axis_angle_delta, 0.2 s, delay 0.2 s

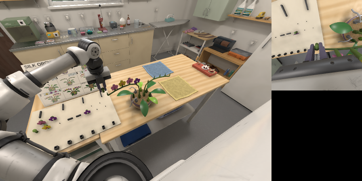R 677 -47 213, 2 0 -100, 0 -100 0, 16. Base. Camera 242 -36 605, 62 -31 -72, -45 -89 0

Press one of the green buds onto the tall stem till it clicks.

position: -2.8 -1.5 4.4; rotation: 0.01 1.00 0.02 1.1; gripper: 0.0
base: 0.0 0.0 0.0
